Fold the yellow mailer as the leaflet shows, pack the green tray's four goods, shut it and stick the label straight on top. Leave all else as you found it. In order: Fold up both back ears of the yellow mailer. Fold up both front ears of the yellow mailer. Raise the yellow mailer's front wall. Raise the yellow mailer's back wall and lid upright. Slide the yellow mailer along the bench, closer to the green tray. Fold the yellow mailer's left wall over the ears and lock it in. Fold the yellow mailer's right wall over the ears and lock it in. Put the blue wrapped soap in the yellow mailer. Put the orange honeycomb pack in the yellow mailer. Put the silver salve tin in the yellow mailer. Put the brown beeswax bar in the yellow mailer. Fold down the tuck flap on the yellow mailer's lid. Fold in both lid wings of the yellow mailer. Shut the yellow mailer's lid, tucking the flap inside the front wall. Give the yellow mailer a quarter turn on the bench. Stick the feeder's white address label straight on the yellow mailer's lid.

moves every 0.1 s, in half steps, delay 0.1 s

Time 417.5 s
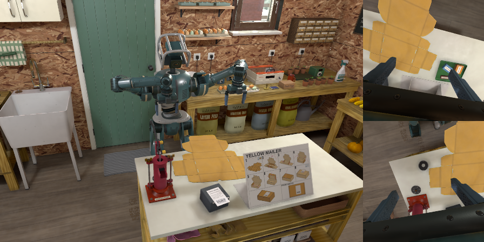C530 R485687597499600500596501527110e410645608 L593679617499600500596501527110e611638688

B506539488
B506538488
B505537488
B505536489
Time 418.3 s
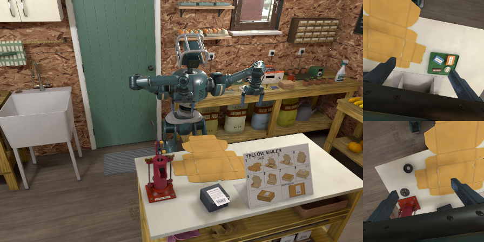C530 R509687601499600500598501520110e436645617 L618679613499600500598501520110e642638683

B504526492
B504525492
B503523493
B502520494
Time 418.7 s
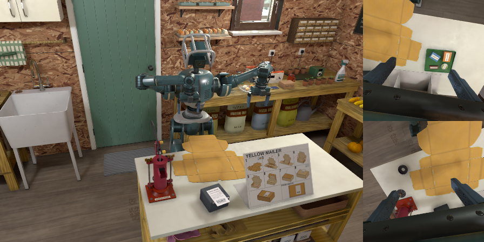C530 R518687602499600500598501517110e446645620 L627679611499600500598501518110e653638680

B502517495
B502514495
B502512496
B501509497
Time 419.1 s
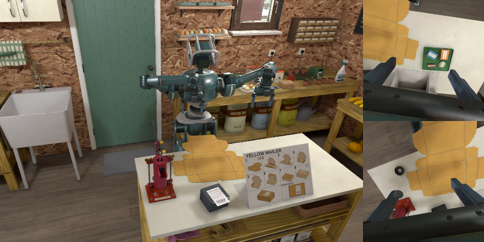C530 R523687603499600500599501516110e452645622 L633679610499600500599501516110e660638679

B501507498
hold
hold
hold
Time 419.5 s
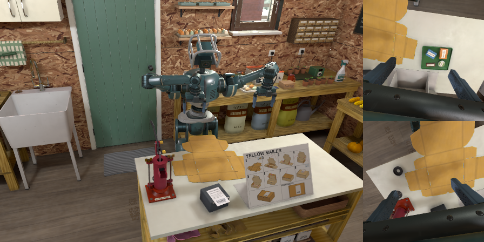C530 R525687603499600500599501515110e454645623 L635679610499600500599501516110e663638678

hold
hold
hold
R493530496500500500489 L490532501500534500486
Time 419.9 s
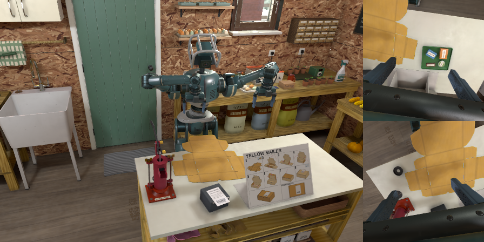C530 R525687603499600500599501515110e454645623 L635679610499600500599501516110e663638678

R484558494500500500478 L481564499500570500472
R479572493 L477580498500584500500e514532490
R481570493500500500479 L477580498500586500460e511528488
R479570493 L478578502500586500460e511528487
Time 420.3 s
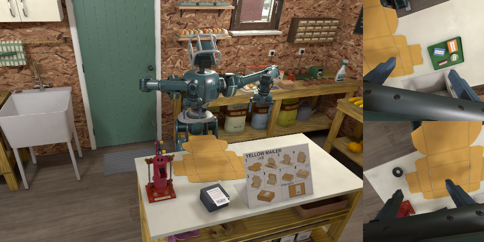C530 R522699602499600500599501515084e451650622 L631692610500600500595500468110e665643677

R481568493500500500486 L477576500500584500460e510532485
R481570493 L477578500500586500460e505530482
R481570493499500498487 L477578500502586499460e503526480
R479570493 L477576500500584500460e503526480
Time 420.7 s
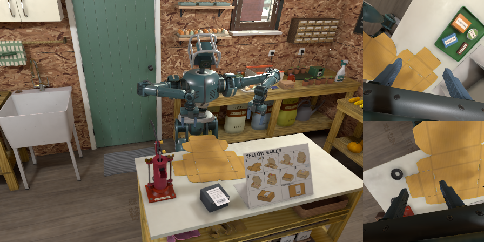C530 R518714600499600500599501515061e447657622 L626709610500600500557500418081e667649673

R479568493500502500487 L477576500500584500460e499528475
R481570493 L477578500500586500465e499528475
R481570493500500500487 L477578498500586500465e497528474
R481570491 L477578500500586500500e494528473
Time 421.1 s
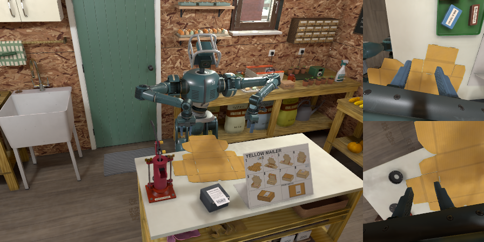C530 R514729599499600500599500515040e444664622 L621725610500600500498500400045e667655668

R481568491500500500487 L477578500500584500475e494530473
R481568493 L477576500500584500500e492528471
R479568493498500501486 L477576500500584500486e489530470
R479570493 L477578500500586500500e487532468
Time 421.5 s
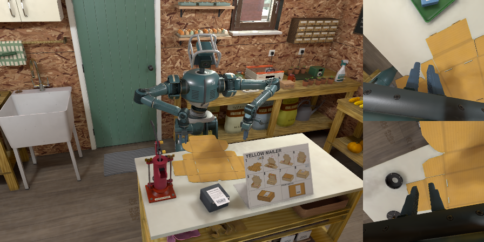C530 R509744597499600501599501515018e442671622 L616742611500600500440500420012e665661662

R481568493499500498486 L477576500500586500492e484532467
R481568493 L477576500501584502500e485532469
R482564495 L479572500501578502500e480530468
R489542497 L487546499500550500500e488522481
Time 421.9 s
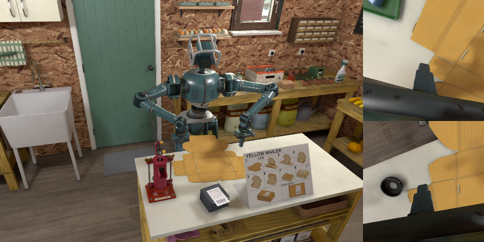C530 R505759596500600500599500515000e440677623 L611758611500600500404500471000e662668655

L496514499500520500500
R500500500
hold
R502504499500502500500 L500506500
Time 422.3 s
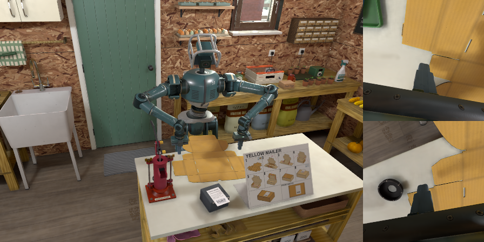C530 R504762596500600500599500515000e440679623 L610762611500600500401500486000e660671653

R508532500 L498534501
R513558502500502500500 L498562501
R511556503 L498560501500502500500e498548492
R506538500 L498540499
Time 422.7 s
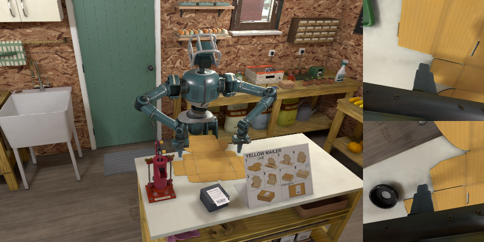C530 R506770596500600500599500514000e442682621 L609771611500600500401500486000e659675651

R511518503 L489518499
R518506503 L482504497
R520492505 L479492498
R520474505 L485474498
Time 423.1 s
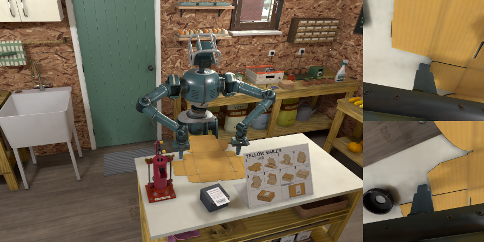C530 R508773596499600500599501514000e445684620 L607773611500600500401500487000e658679650

R520450503 L482450497
R524442505 L474442497
R504476501e498480501 L494474500
R478520496e484504511 L520520503
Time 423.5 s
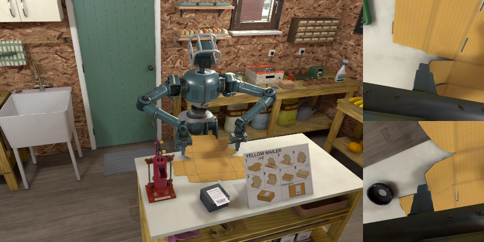C530 R511764597499600500599501513000e446681619 L605764611501600500401501486000e658676650

R476544495e490516507 L524544504
R492544500e502520499 L509544502e498518492
R506526500 L496528499
R515504502 L486504496
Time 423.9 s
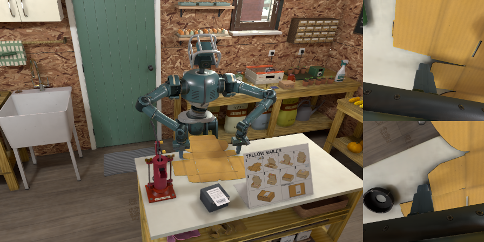C530 R507772596500600500599500514000e444683620 L608772611500600500401500487000e659679651

R520472503 L480474497
R526446505 L472448498
R543440506 L457440494
R557450509 L442448494
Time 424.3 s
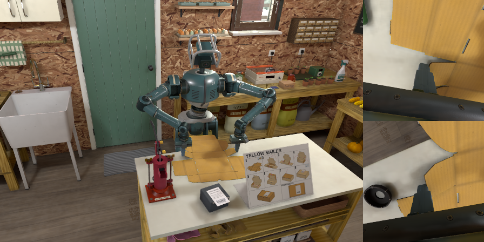C530 R511765597499600500599501514000e446681619 L604766610501600500401501486000e658676649

R572466511 L426464490
R585484513 L416484489e449492454
R581504512 L419504486e440500451
R574524512 L424524489
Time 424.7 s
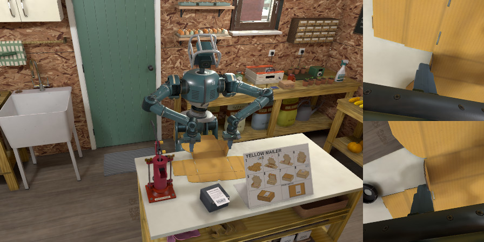C530 R527759599500600500599500514000e455679614 L589759608500600500401500487000e650673642

R561544510 L440546492
R543554506 L457556494
R524548504 L476548496
R513534502e518512497 L489532497
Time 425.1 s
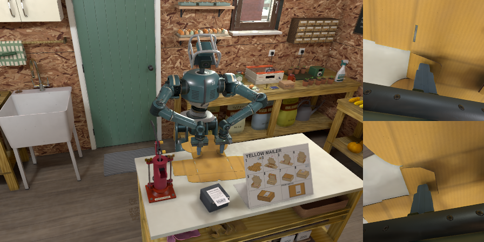C530 R538768600500600500599500514000e468685609 L577769607500600501401500486000e639679634

R504516501 L496516499
L498506499498500501500
hold
hold
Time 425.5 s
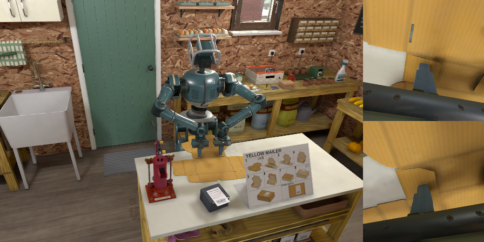C530 R539770600500600500599500513000e471686609 L577771607500600500401500486000e637681633

hold
R500500500 L502500499
R486466496 L517464501
R468428490 L535426500
R454408478 L550408494
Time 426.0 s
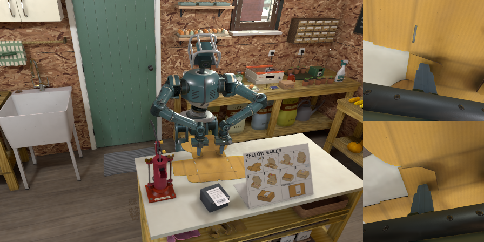C530 R537766600500600500599500514000e469684609 L579766607500600500401500486000e639679634

R448418465 L556418484e543452533
R446446443 L566444462502500499500e533468528
R446474426 L574472446e525488522
R444494414 L577494434e519504515
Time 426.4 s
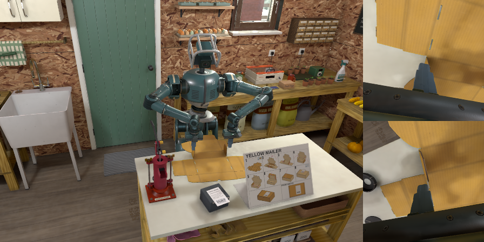C530 R526751591500600500599500514000e458676613 L592752601500600500401500486000e648670641

R446504407 L575504428e507514504
R454514405 L570512426500500500500e496516495
R462520405 L565520421e482522482
R475528405498500501500 L551530417e466532470
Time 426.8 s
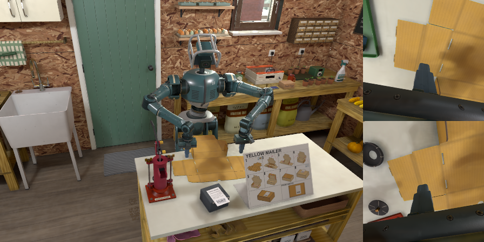C530 R515752572500600501599500514000e456677614 L607753585500600500401500486000e650672642

R485538404 L539536412e454542463
R494542408 L529540413
R499542411 L524540416
R501530439 L514530442498500501500
